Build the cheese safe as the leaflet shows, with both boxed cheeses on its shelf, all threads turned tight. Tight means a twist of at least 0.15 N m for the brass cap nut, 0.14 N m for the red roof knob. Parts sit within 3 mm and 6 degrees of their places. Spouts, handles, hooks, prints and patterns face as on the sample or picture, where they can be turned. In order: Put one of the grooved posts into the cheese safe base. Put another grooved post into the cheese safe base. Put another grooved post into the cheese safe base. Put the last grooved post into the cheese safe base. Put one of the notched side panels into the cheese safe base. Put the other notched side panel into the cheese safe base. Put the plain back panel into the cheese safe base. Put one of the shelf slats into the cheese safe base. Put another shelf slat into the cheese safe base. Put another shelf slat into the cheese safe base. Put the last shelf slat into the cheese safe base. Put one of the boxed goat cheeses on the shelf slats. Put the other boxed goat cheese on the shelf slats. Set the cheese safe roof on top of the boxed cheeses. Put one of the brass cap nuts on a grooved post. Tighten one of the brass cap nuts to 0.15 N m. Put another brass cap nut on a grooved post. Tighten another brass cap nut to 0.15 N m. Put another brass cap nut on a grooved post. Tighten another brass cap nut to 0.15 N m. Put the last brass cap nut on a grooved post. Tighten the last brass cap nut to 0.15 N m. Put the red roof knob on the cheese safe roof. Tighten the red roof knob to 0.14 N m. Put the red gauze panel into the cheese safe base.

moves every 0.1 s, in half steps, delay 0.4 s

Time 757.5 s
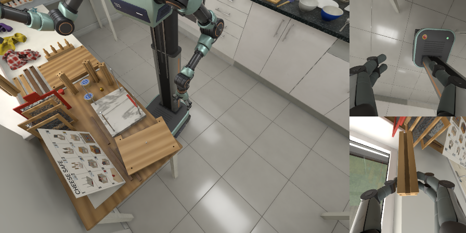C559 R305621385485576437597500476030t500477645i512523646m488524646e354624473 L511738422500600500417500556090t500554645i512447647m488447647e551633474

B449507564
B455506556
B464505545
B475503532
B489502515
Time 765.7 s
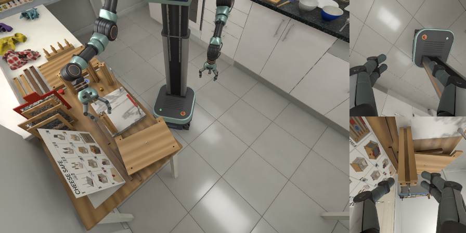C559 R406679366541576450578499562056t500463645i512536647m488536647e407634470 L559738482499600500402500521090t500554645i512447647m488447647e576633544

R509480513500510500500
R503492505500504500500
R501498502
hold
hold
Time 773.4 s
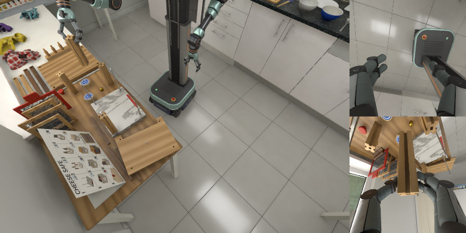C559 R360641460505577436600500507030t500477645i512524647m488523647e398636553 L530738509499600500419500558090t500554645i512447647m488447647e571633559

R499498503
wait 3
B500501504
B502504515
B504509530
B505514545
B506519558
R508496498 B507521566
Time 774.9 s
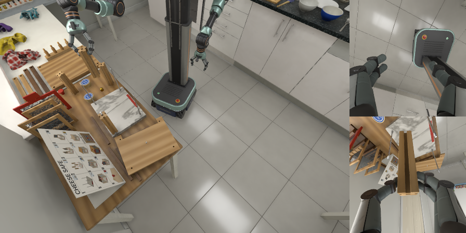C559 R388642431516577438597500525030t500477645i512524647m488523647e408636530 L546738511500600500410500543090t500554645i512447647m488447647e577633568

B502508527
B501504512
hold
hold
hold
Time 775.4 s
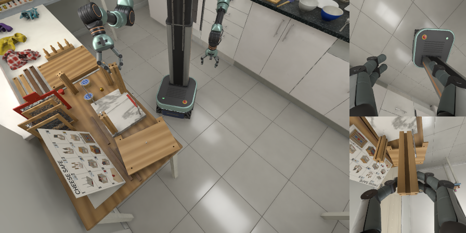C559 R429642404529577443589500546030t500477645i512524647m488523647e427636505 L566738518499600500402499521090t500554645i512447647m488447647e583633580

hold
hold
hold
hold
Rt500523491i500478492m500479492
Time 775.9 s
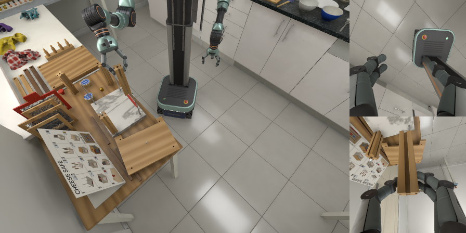C559 R433642403531577444588500548030t500477645i512524647m488523647e429636503 L567738519500600500402500519090t500554645i512447647m488447647e584633581

hold
R499496503
R503482501500494500500
R509468495500488500500
R520460481499482498500
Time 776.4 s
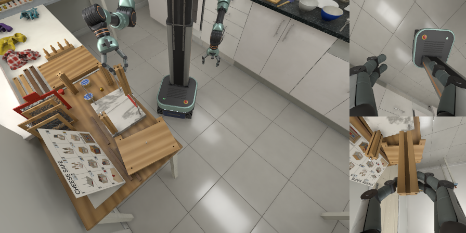C559 R433642403531577444588500548030t500477645i512523647m488523646e429636503 L568738519499600500402500519090t500554645i512447647m488447647e584633581

R536456469499476498500
R537466468500478500500
R530482476502484499500
R515490490
R503494501497498499500
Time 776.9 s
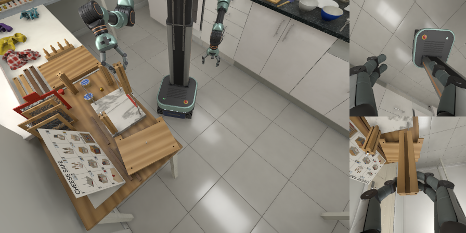C559 R435636401536577446584499555030t500477645i512523647m488523646e428632499 L568738519499600500402500519090t500554645i512447647m488447647e584633581

hold
R497498504
hold
R500500500501500502500
R501504502
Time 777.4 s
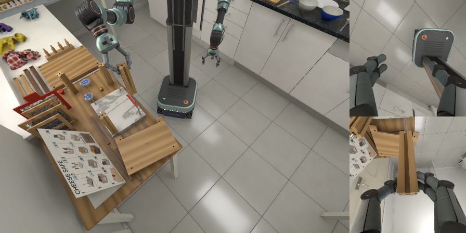C559 R442632395542577452576499565030t500477645i512523647m488523646e430625492 L568738518499600500402499519090t500554645i512447647m488447647e584633581

R502506504
R500506504501502502500
R499504503
R501506502
R501506502
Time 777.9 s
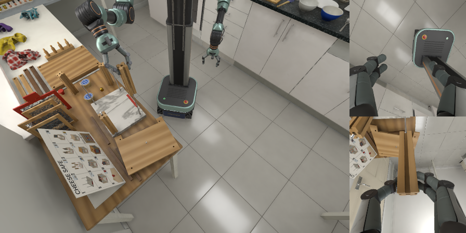C559 R442632395542577452576499565030t500477645i512523647m488523646e430625492 L568738519499600500402500519090t500554645i512447647m488447647e584633581

R499506503
hold
hold
hold
R500516504
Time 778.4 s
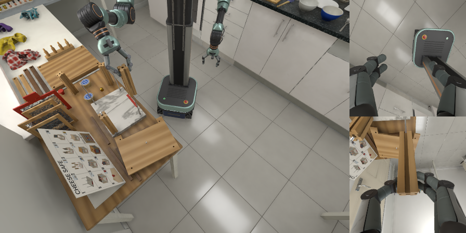C559 R442635395541577452577499564030t500477645i512523647m488523646e431626493 L568738519499600500402500519090t500554645i512447647m488447647e584633581

R502538504
R501558502
R499568503
R500574504
R500572504
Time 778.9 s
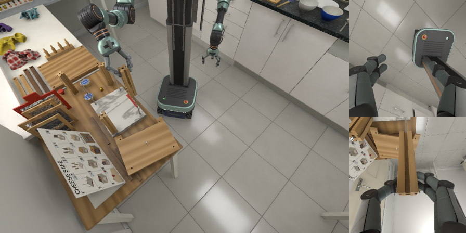C559 R442637395541577452577499564030t500477645i512523647m488523646e431626493 L568738519499600500402500519090t500554645i512447647m488447647e584633581

R500574504
R499572503
R501574502
R501572502498498501500
R500570504
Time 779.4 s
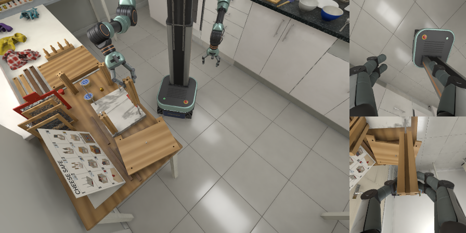C559 R442656395541578452577499564030t500477645i512523647m488523646e432632499 L568738519499600500402500519090t500554645i512447647m488447647e584633581

R499562503
R499542503
R499526503
R500518504
R499514503
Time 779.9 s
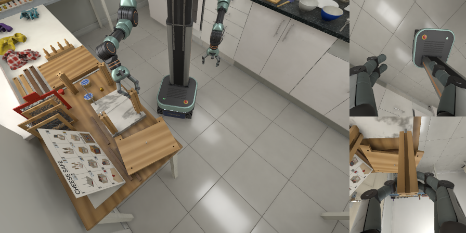C559 R442677395541577452576500565030t500477645i512523647m488523646e432635501 L568738519499600500402500519090t500554645i512447647m488447647e584633581

R499508503
hold
hold
R501498502t500512497i500489497m500489497
R501496502t500501500i500499500m500499500
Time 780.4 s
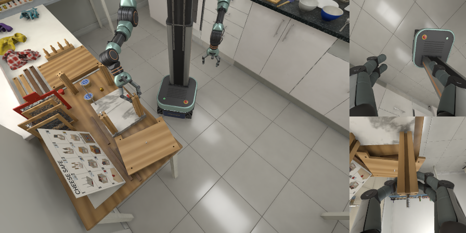C559 R442686395541577452576500565030t500477645i512523647m488523646e432635501 L568738519499600500402500519090t500554645i512447647m488447647e584633581

Rt500499500i500502500m500502500
Rt500498500i500503500m500503500
Rt500497500i500504500m500503500
Rt500492500i500508500m500507500
Rt500489500i500510500m500510500
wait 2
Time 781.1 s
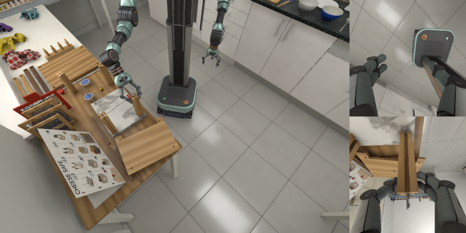C559 R442686395541577452576500565035t500474646i512526647m488525647e432635501 L568738519499600500402500519090t500554645i512447647m488447647e584633581

hold
R499478503
R497456504m500501500
R490434507502504499500
R475424513504510500500
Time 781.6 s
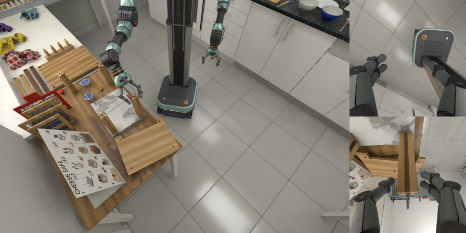C559 R442686395541577452576500565055t500463646i512536647m488535647e432635501 L568738519499600500402500519090t500554645i512447647m488447647e584633581

R444438526505518502500
R415462536508524503500
R404480542508526503500
R398488542508528503500
R400492542506528504500
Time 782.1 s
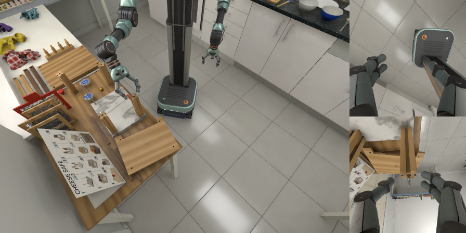C559 R439673396539578451578499562057t500463646i512536647m488536647e431636502 L568738519499600500402500519090t500554645i512447647m488447647e584633581

R400494542506528504500
R401494543504528503500
R403494542504528503500
R401494543504528503500
R401494543502530504500
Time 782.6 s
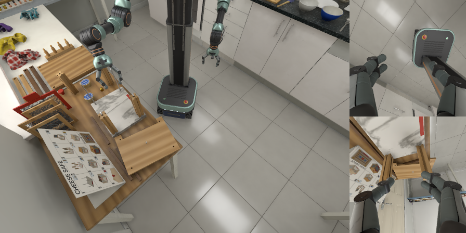C559 R414668407525582449591498541057t500462646i512536647m488536647e418639511 L567738519499600500402500519090t500554645i512447647m488447647e584633581

R403494542499530503500
R403494542499528503500
R402494541499528503500
R401494543497528504500
R403494542496528502500
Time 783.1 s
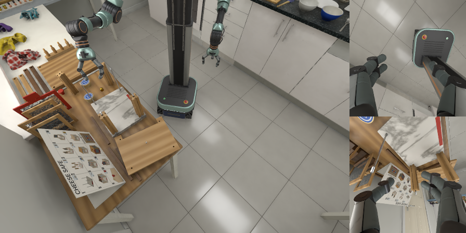C559 R386667418508585447599499514057t500462646i512536647m488536647e402638523 L567738519499600500402500519090t500554645i512447647m488447647e584633581

R401494543496528502500
R403494542495528503500
R403498542493528504500
R403506542492528502500
R406520541492528502500
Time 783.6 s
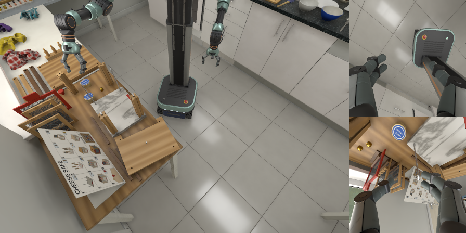C559 R358666430492584446599501487057t500462646i512536647m488536647e387632536 L567738519500600500402500519090t500554645i512447647m488447647e584633581

R423540534492526502500
R439552526490524503500
R466552517493518504500
R488538508496512502500
R499520503498506501500
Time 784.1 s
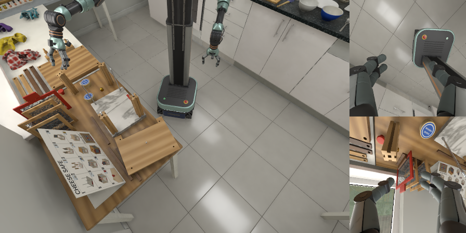C559 R331667441476580445592501461057t500462646i512536647m488536647e377625545 L567738519500600500402500519090t500554645i512447647m488447647e584633581

R503504501498502501500
hold
hold
hold
hold
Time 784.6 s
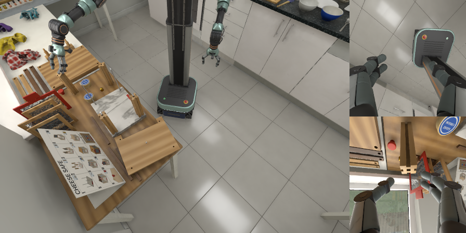C559 R321679445467577445586499448057t500462646i512536647m488536647e380627546 L567738519500600500402500519090t500554645i512447647m488447647e584633581

R504496500
hold
R504496500
hold
hold
hold
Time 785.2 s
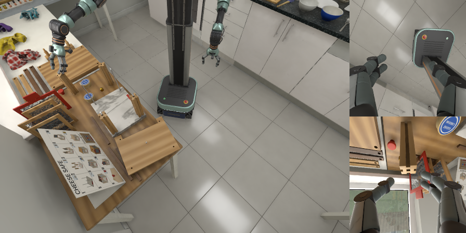C559 R321679445467576445585500448057t500462646i512536647m488536647e380627546 L567738519500600500402500519090t500554645i512447647m488447647e584633581

R502510499t500505500i500495500m500495500
R502522499
R502532499t500505500i500495500m500495500
R504538500t500506499i500495499m500495499
R503536501t500502500i500498500m500498500
R501530502
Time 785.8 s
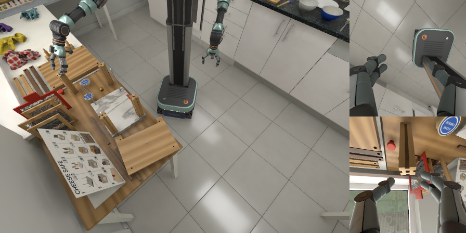C559 R321681445467576445586500448053t500465646i512534647m488534647e380628546 L567738519500600500402500519090t500554645i512447647m488447647e584633581

R501522502
R503514501
R503504501
hold
hold
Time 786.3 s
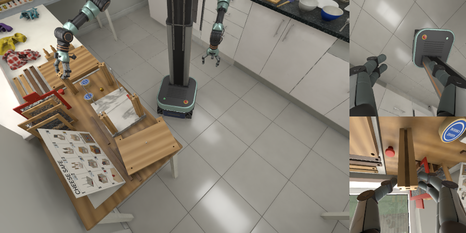C559 R321690444467576445586499448044t500469646i512530647m488530646e384631542 L567738519500600500402500519090t500554645i512447647m488447647e584633581

hold
R501500502t500505500i500495500m500496500
Ri500494500m500490500
Rt500505500m500495500
Rt500505500i500494500m500495500
Rt500501500i500499500m500499500
Rt500510497i500492498m500492498
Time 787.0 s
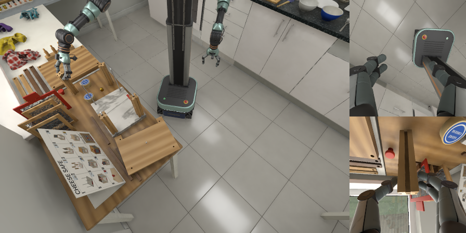C559 R321692444467576445585500448040t500471646i512528647m488528647e384631542 L567738519500600500402500519090t500554645i512447647m488447647e584633581

Rt500520493i500485495m500484495
Rt500526489i500480493m500479493
Rm500480493
Rt500525489i500480493m500479492
R503494501
